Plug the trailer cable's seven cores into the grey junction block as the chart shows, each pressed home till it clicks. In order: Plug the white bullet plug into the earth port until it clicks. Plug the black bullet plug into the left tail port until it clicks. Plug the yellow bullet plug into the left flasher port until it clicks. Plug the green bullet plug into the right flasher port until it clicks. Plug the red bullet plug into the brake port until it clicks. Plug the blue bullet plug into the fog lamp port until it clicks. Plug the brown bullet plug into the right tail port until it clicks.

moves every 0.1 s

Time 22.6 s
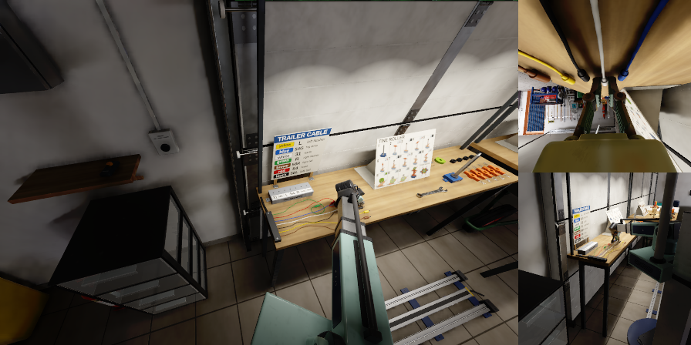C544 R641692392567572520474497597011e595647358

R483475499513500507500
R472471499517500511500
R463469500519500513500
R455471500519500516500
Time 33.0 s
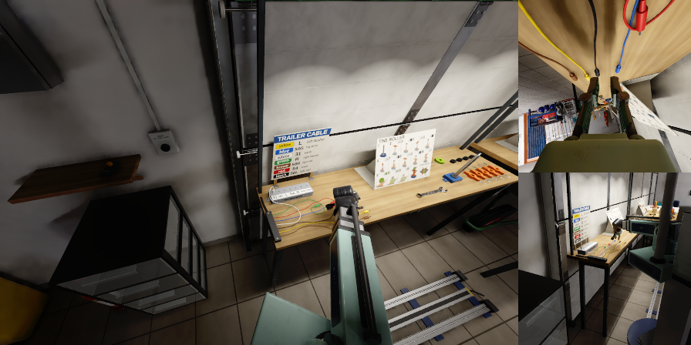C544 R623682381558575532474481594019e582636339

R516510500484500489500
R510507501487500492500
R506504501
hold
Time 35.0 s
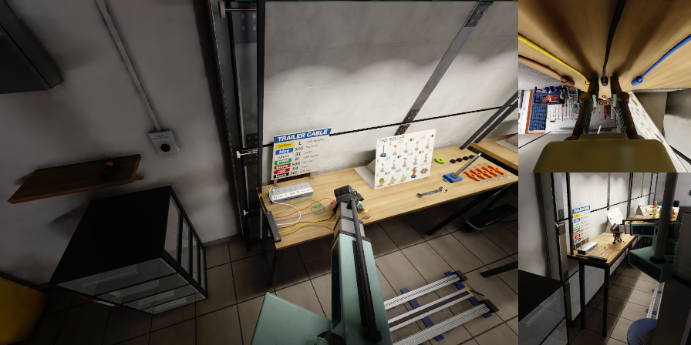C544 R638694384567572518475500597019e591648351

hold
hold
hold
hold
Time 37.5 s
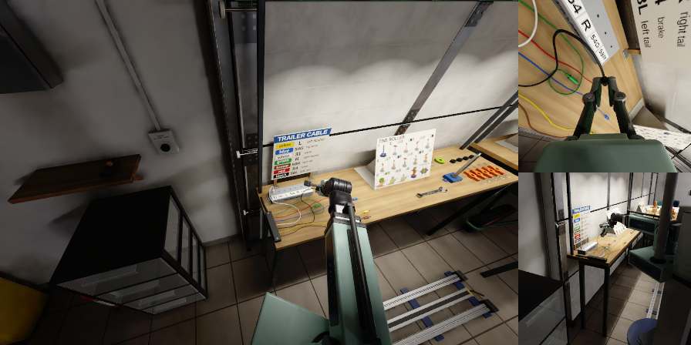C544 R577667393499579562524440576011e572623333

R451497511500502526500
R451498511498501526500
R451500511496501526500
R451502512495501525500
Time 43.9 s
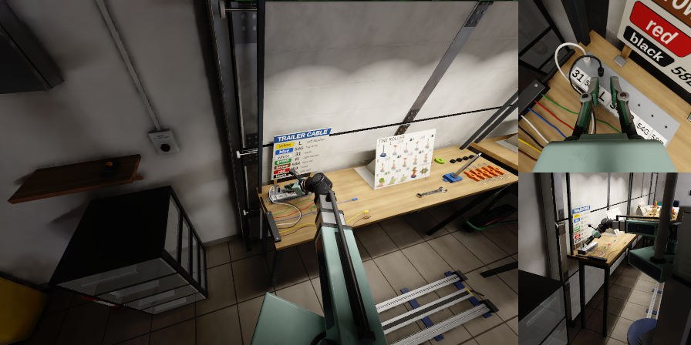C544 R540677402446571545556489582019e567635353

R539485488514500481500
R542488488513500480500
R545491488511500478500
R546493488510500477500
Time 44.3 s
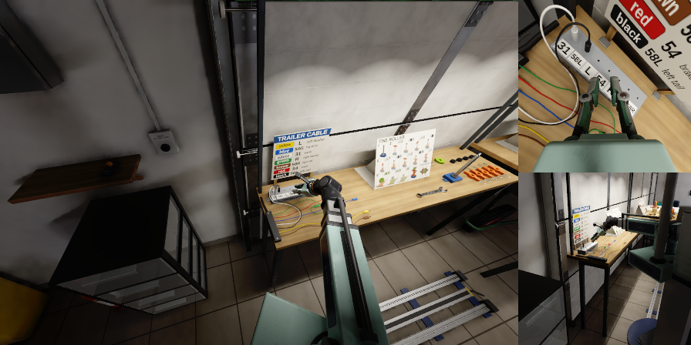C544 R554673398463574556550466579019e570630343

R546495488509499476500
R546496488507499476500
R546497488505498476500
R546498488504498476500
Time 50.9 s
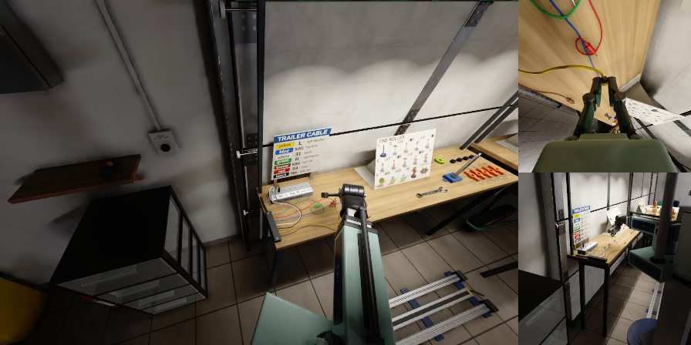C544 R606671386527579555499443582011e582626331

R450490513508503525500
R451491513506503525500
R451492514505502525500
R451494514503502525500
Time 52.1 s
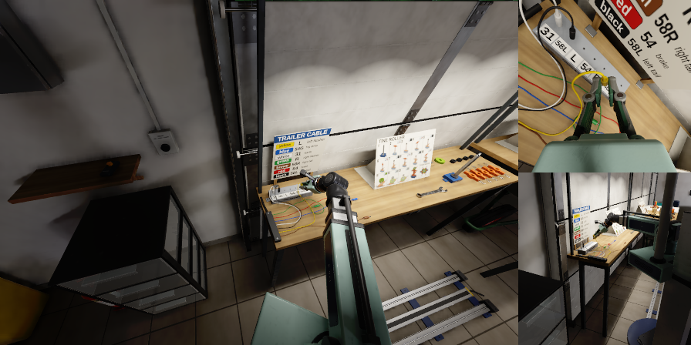C544 R559668400467575558551463578011e572625343

R459512515489500523500
R465515514488500522500
R471517512487500520500
R477517510488499516500
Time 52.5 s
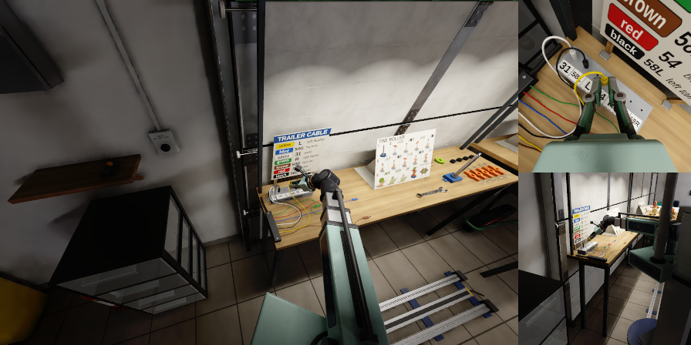C544 R546673405449571548558487581011e571630353

R483517507490499512500
R490513505
R494509502497500504500
R497506501
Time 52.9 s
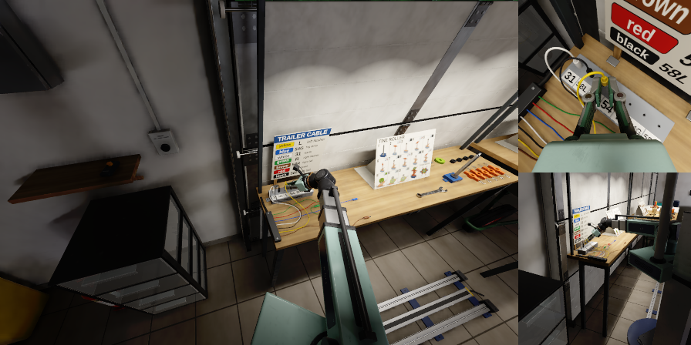C544 R542677407441569542558500582011e571635358

hold
R499502500
R500501500
hold
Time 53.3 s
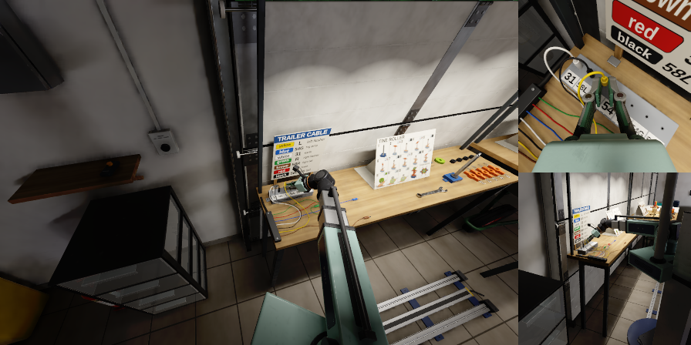C544 R542678407441569542558500582011e571636359

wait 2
R500501500
R500502500
R499504500
R500505500
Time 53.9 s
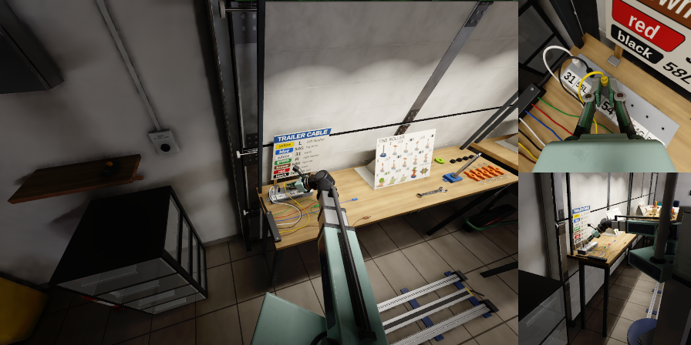C544 R542679407441569542558500582011e571637359

R500507500
R500507500
R500508500
R500509501
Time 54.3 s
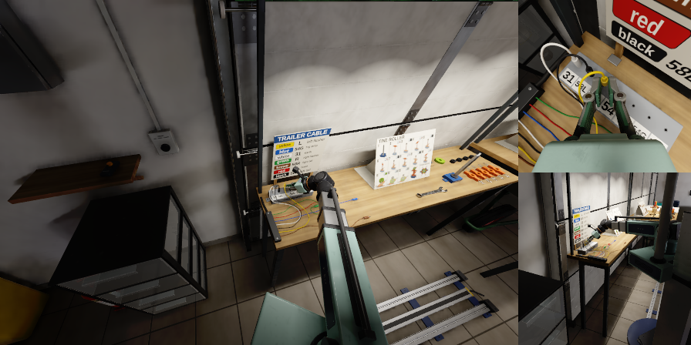C544 R541681407440569542558501581011e571638359

R500510501
R500509501
R500511501
R500512501
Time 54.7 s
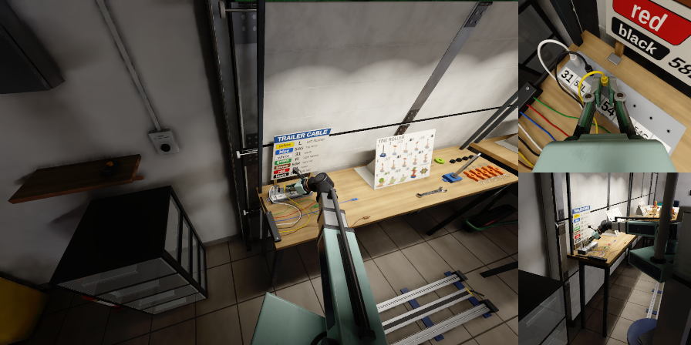C544 R542682407440568542558500581011e571640359

hold
hold
hold
R500504501
R500502501
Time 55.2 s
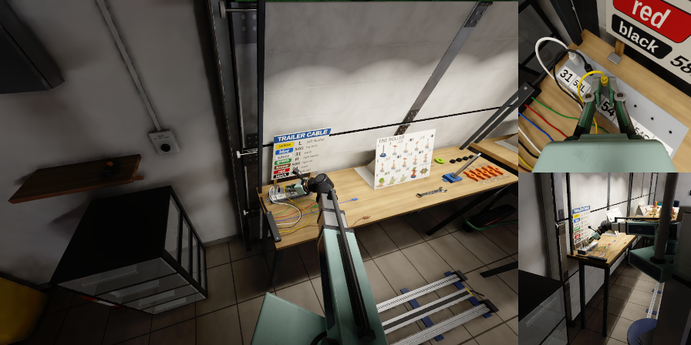C544 R542683407440568542558500581011e572641359

R500500501
R500499501
hold
hold
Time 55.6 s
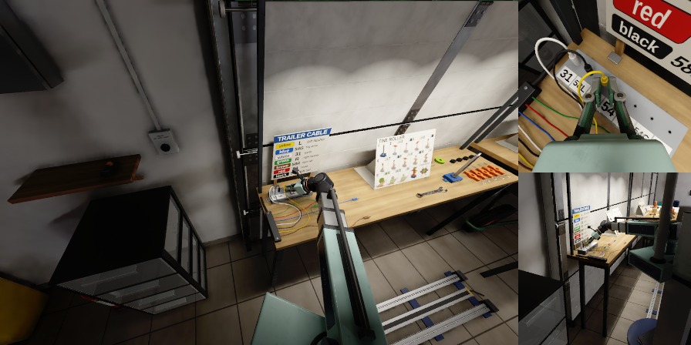C544 R541683407441569542558501582011e571640359

hold
R500499500500500500510
R500499500500500500508
hold
R500499500
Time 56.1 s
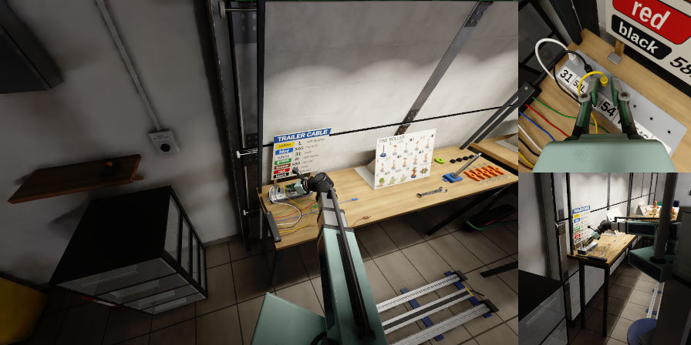C544 R541683407441569541558501582021e571640359

R501499500
R502498499
R503496498502500498500
R504493496504500495500
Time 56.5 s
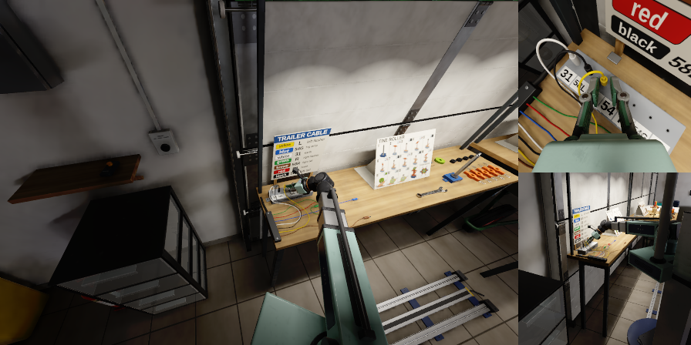C544 R542682407441569542558500582019e571639358

R505490494508500490500
R507488492511500486500
R509487491513499482500
R510486490513499480500
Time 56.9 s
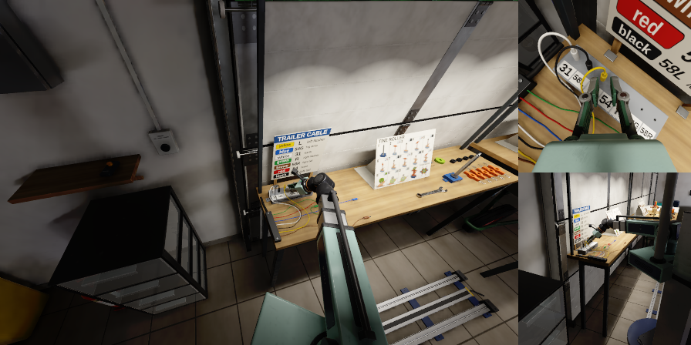C544 R544678404450572549556484581019e568635352

R511486490512499479500
R512487490510499478500
R514488491509498477500
R515490491508498476500
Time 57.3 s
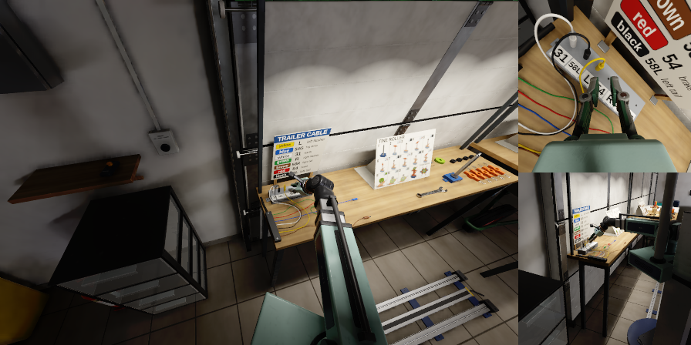C544 R548674401467575557548461579019e563630344

R516493491506497476500
R516496491505497476500
R517499491503497476500
R517502490502497475500
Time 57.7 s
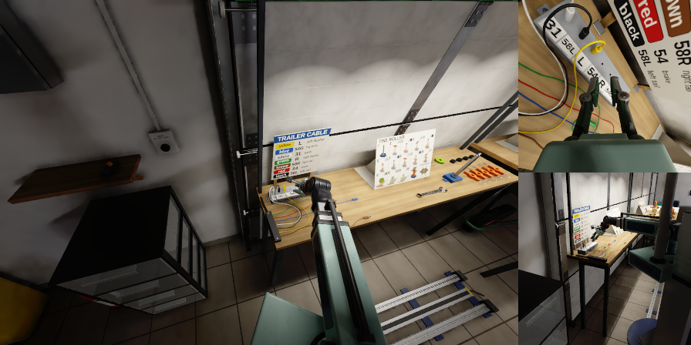C544 R553672398486578561533446577019e559627339

R516504489501497475500
R515505488499496475500
R513507487497496476500
R512507486496496476500
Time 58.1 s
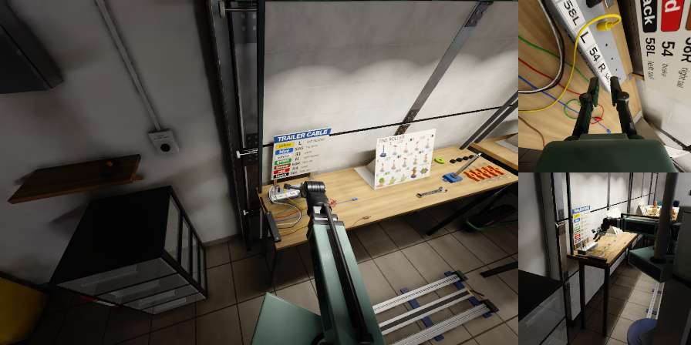C544 R558674394505579561513439578019e554628335

R511508486495496476500
R511508486494496476500
R510509486492496477500
R510510486491496478500
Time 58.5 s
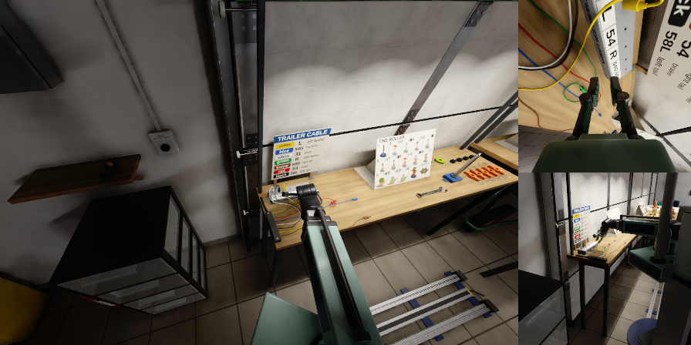C544 R562677390524579556494444582019e549630333

R510510486489497478500
R511510486488497478500
R511510488487497479500
R511510489485497480500
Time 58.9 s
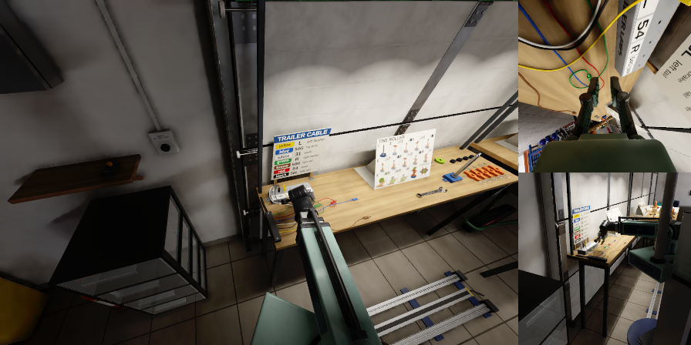C544 R565680385541578547478458588019e544633334

R510510492484497481500
R510510495483497482500
R509509497482497484500
R507508499483498486500
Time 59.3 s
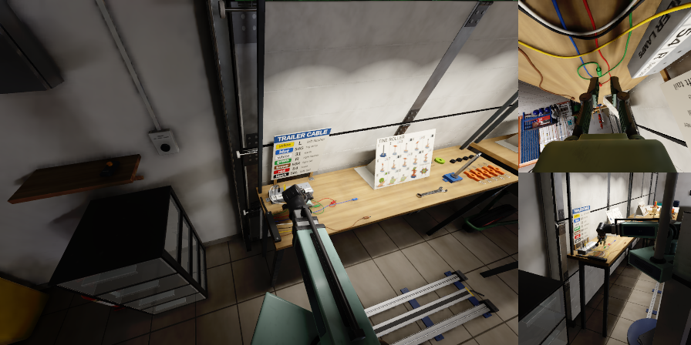C544 R568683383555576535468480593019e540637339

R505506501485499489500
R503504501488499492500
R502502501491499495500
hold
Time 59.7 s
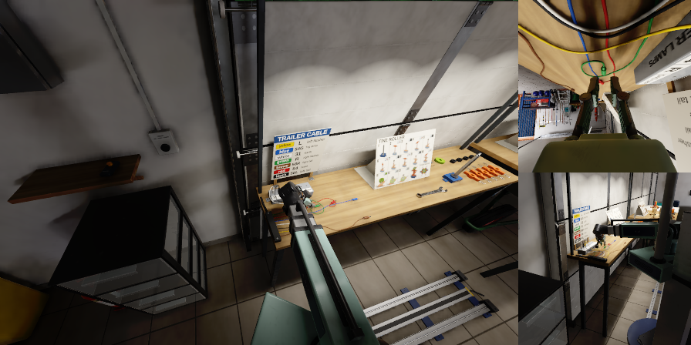C544 R570685383563574525466498594019e537639345

R501501500
hold
hold
hold
R507503503500501500500
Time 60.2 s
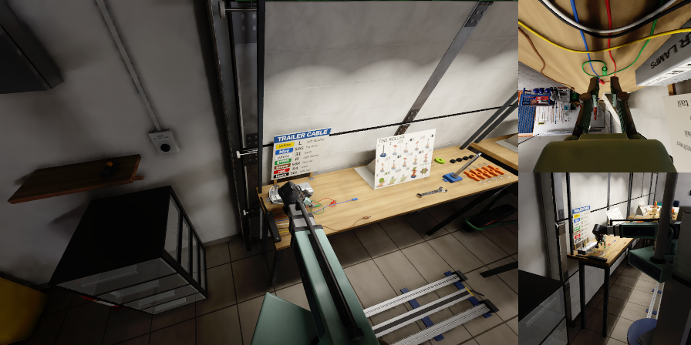C544 R570685383563574524465500594019e537639346

R514507506500502500500
R521512508500503500500
R523517509500503500500
R520519507
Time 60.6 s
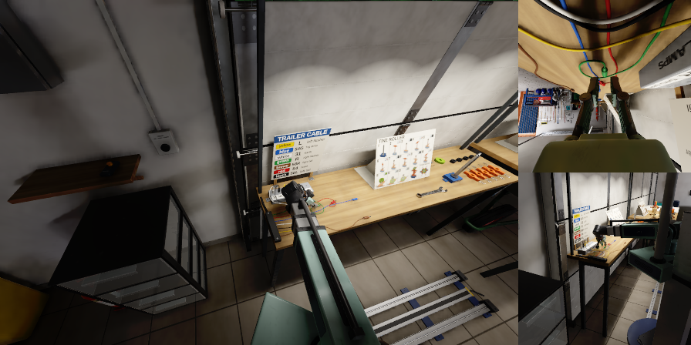C544 R575688386564574522468500595019e541642349

R515518505
R509514503
R505510502
R502506501
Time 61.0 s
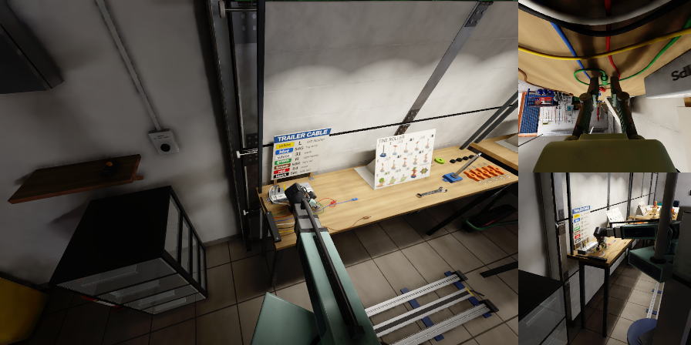C544 R579693387564574521469500595019e544646350

hold
hold
R500501500500500500481
hold
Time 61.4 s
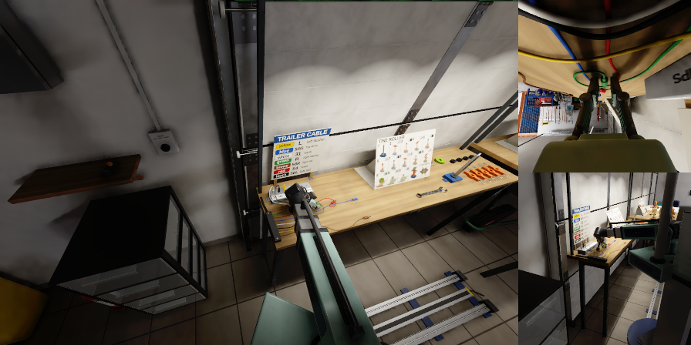C544 R580694387564574521469500595018e544647351

hold
hold
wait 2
R500499500501500501500
R499496500504501503500
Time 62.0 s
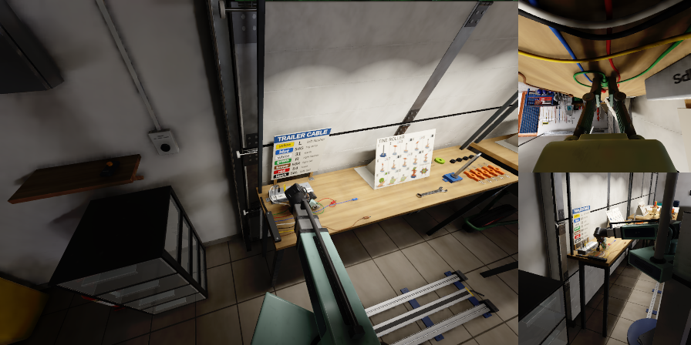C544 R580694387564574521469500595011e544647350

R498491499508501505500
R497485499513501508500
R496481499516502511500
R494477500519502514500
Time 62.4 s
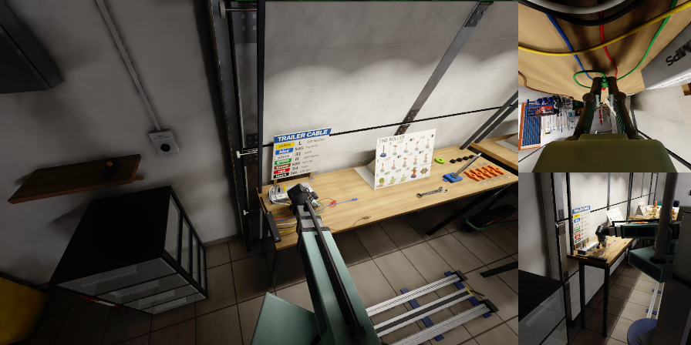C544 R579690387559576529471486595011e546643346

R492475501519503516500
R491473502518503517500
R491473503517503519500
R491473505516503520500
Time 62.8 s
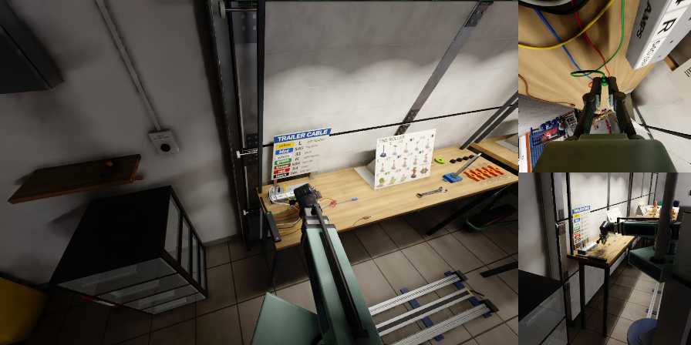C544 R576682387546578543479463590011e550634338

R490474507515504521500
R489474509513504521500
R488476510512504522500
R488477511510504523500
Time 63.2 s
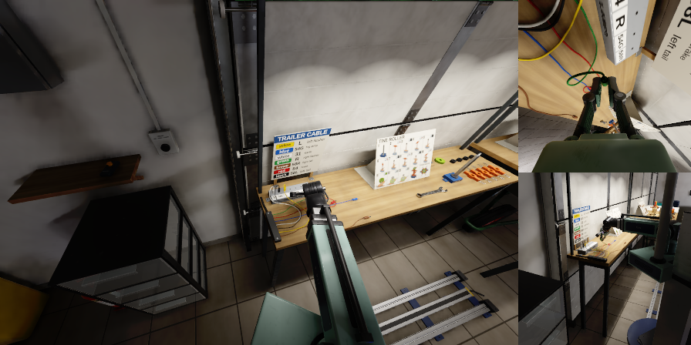C544 R572674390529579553494446584011e555627334

R488479513509504523500
R487481514508504524500
R486484516507504524500
R486486517505504525500
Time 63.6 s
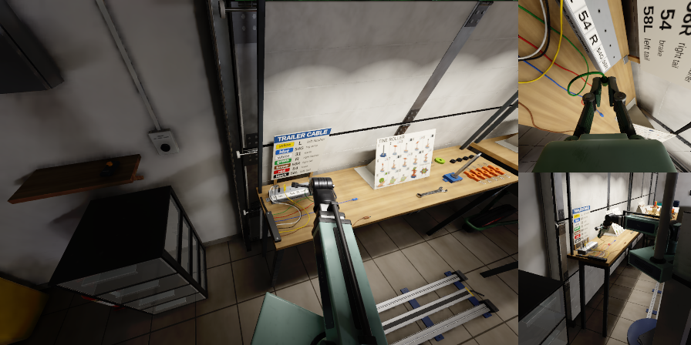C544 R568667394511579560513439578011e560622335

R486490518504504525500
R486493518502504525500
R486497518501503525500
R487500519499503525500
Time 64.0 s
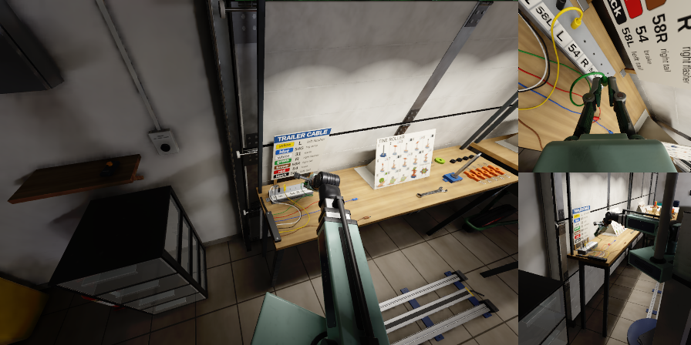C544 R564665400491578562533443575011e565621340

R488504518498503525500
R488508518496503525500
R490512516494502525500
R491516515493502525500
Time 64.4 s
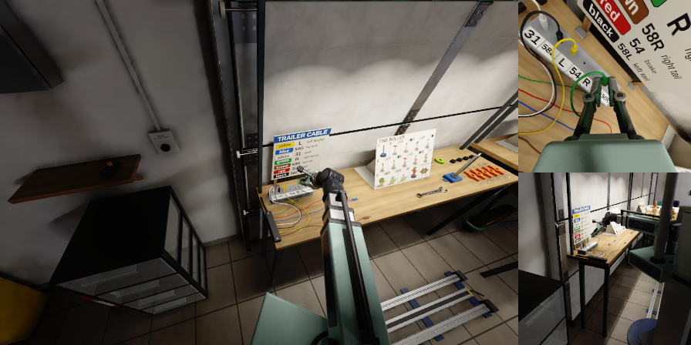C544 R560667406472575560550458576011e571624347

R494518513491501524500
R496519511490501524500
R497519509489501522500
R499517507488501520500
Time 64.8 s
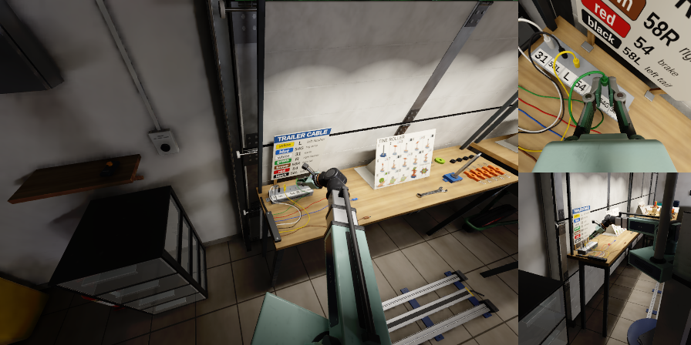C544 R558673410453571553560481578011e579631355

R499515505489500516500
R500512504491500513500
R500509502
R500506501497500504500
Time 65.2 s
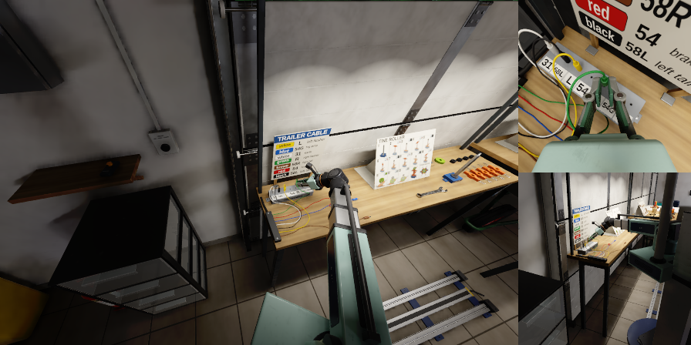C544 R558677411442567546562499579011e584636361

hold
hold
R499501500
hold
hold
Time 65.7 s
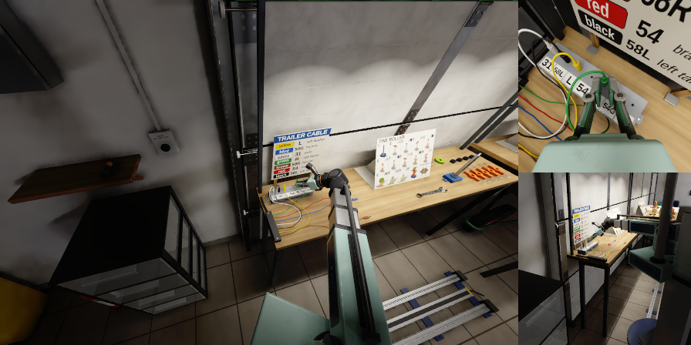C544 R558678411442567545562500579011e584637361

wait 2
R500501500
R500502500
R500504500
R500506500
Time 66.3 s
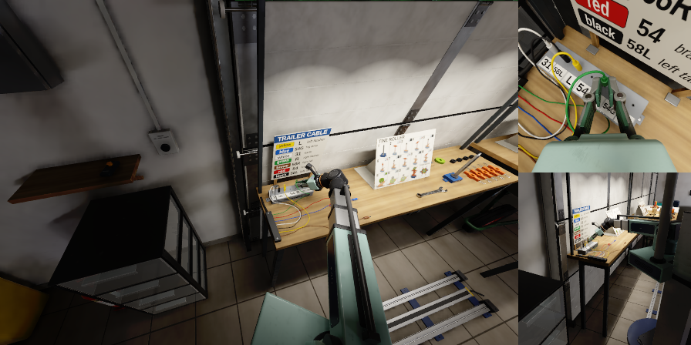C544 R558678411442567545562500579011e584637361

R500507500
R500508500
R500508500
R500509500
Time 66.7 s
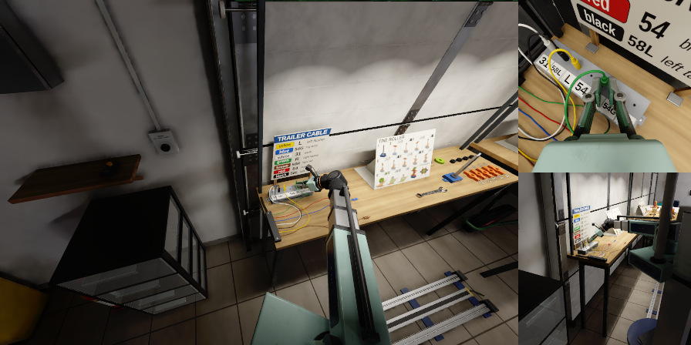C544 R558680411441567546562500579011e584639361

R500509501
R500510501
R500510501
R500511501
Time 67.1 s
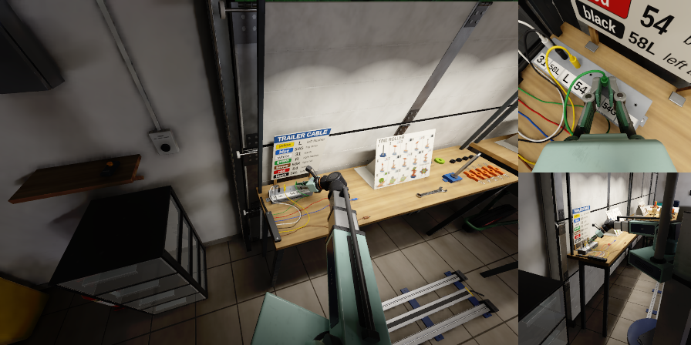C544 R558682411441566546562500579011e585641362

R500511501
hold
hold
R500504501
R500501501
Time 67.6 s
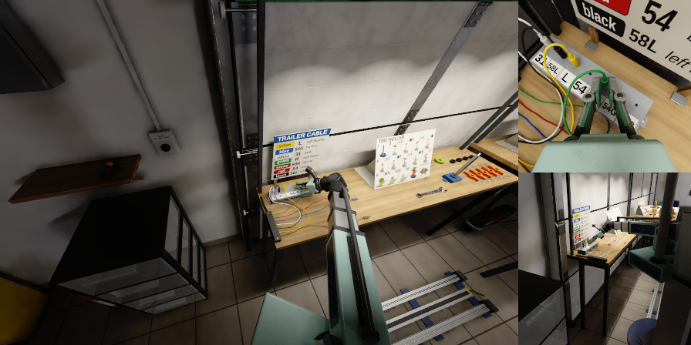C544 R558683411441566546562500579011e585642361

R500499501
R500498501
hold
hold
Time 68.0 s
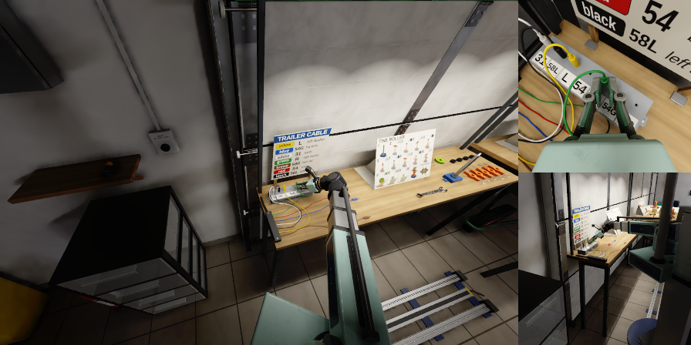C544 R558683411442567545561500579011e584641361

hold
R500500500500500500500
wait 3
R500500500500500500510
R500500500500500500508
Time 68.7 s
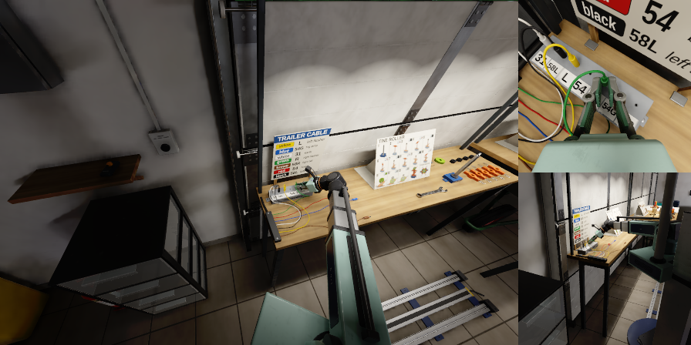C544 R558683411442568545561500579012e584641362

hold
hold
R500499499
R501497499
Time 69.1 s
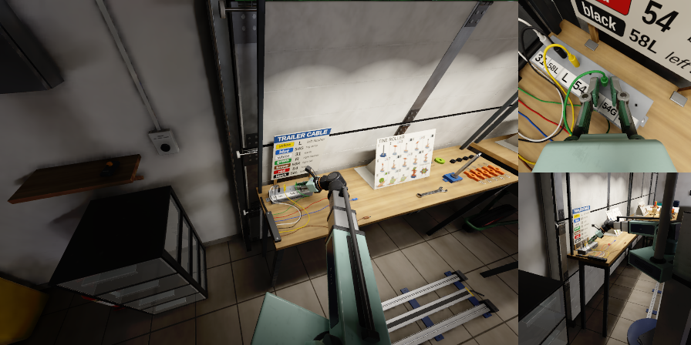C544 R558683411442568545561500579019e584641362

R503494498501500499500
R505492496504500496500
R507490494507499491500
R508488491510498486500
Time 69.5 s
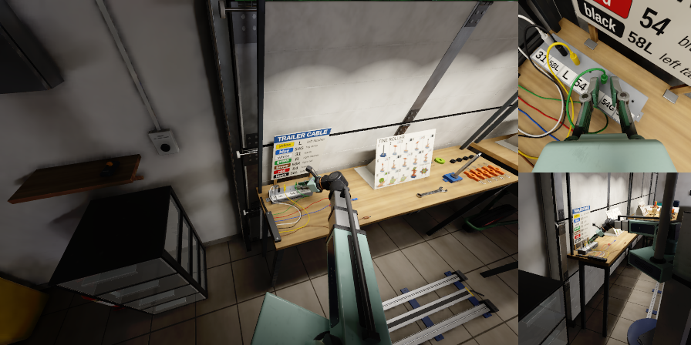C544 R559680410445569548561493579019e584638359

R510486490512498482500
R512486488513497480500
R514486488512497478500
R516488487511496477500
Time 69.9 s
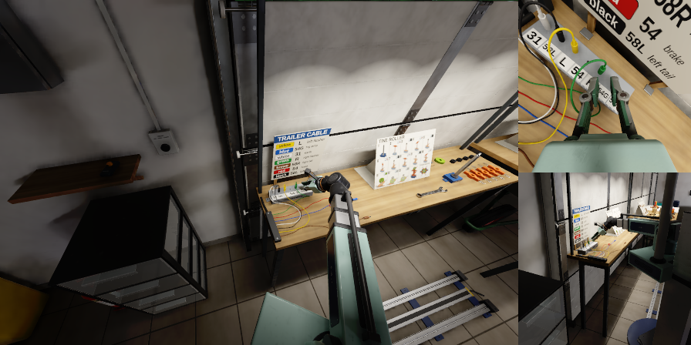C544 R563676406459572556554469579019e581633351

R517489488510496476500
R518491488509495476500
R518493488507495476500
R519496488505495476500
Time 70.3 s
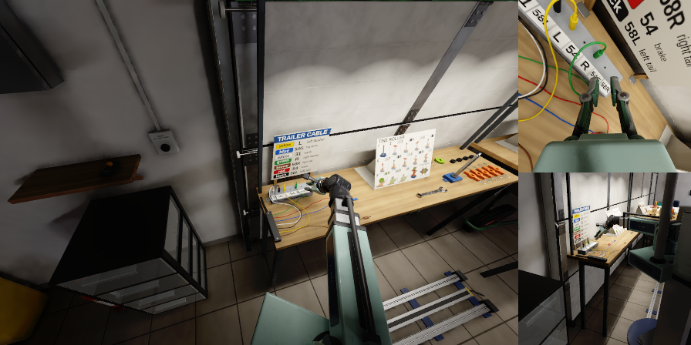C544 R569673402476575561538450577019e577629344

R519497489504495475500
R520499489503494475500
R519500489502494475500
R519502488501494475500
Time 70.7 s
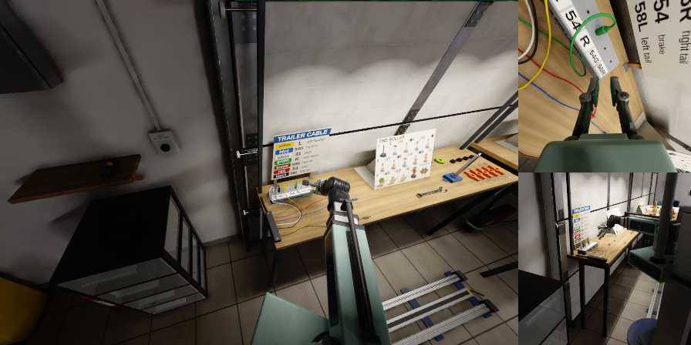C544 R575672398493578563518439577019e574627339

R519504488499494475500
R518505487498494475500
R518507487497494475500
R516507486496493476500
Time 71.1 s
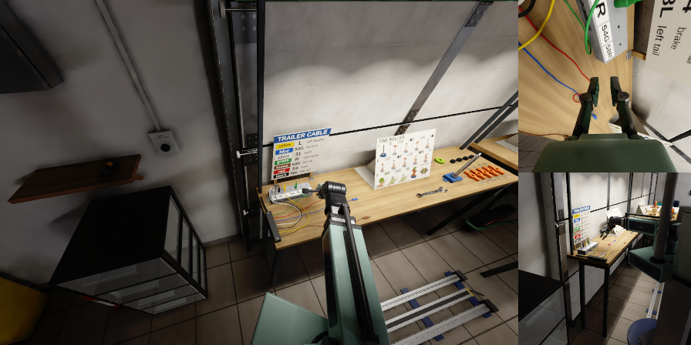C544 R581674394511578561495439579019e571628335

R516508486494493476500
R515509486493494476500
R515511486492494476500
R515512487491494477500
